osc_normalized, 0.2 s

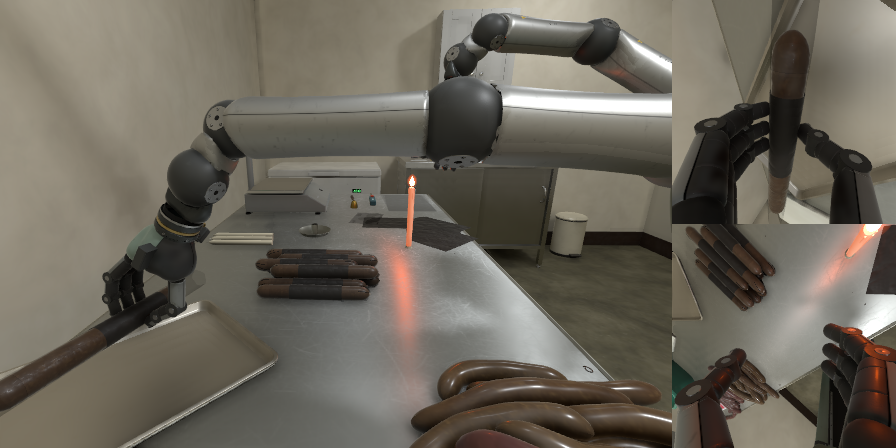R 552 145 282, -1 34 -94, 0 -94 -34, 85, tips 0 -52 145, 23 50 147, 0 51 147, -23 50 147. L 641 791 97, 38 34 -86, -75 -43 -50, 27, tips 0 23 144, 23 -22 146, 0 -22 147, -23 -22 147. Camera 93 883 370, 71 -64 -29, -67 -74 -1

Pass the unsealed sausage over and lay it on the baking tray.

[-0.002, 0.002, 0.001, 0.000, 0.000, 0.000, -0.35, 0.000, 0.000, 0.000, 0.000, 0.000, 0.000, 0.000, 0.000, 0.000, 0.000, 0.000, 0.000, 0.013, 0.027, -0.092, 0.000, -0.021, 0.036, 0.80, 0.000, 0.000, 0.000, 0.000, 0.000, 0.000, 0.000, 0.000, 0.000, 0.000, 0.000, 0.000]
